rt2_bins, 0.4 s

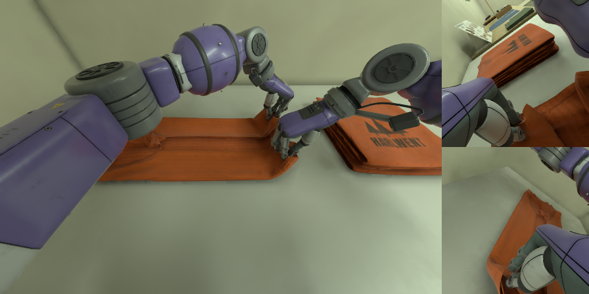R 440 -169 869, 0 0 -100, 4 100 0, 0, tips 15 37 125, 22 52 126, 3 53 125, -13 47 122. L 595 -172 868, 1 -2 -100, -11 99 -2, 0, tips 15 -36 125, 21 -50 126, 8 -50 125, -12 -47 122. Base. Head 0 49. Camera 201 0 1164, 66 0 -75, 0 -100 0

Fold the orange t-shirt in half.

0 128 162 166 128 128 133 255 128 128 128 128 128 128 128 128 128 128 128 128 128 162 166 118 127 135 255 128 128 128 128 128 128 128 128 128 128 128 128 128 128 128 128 128
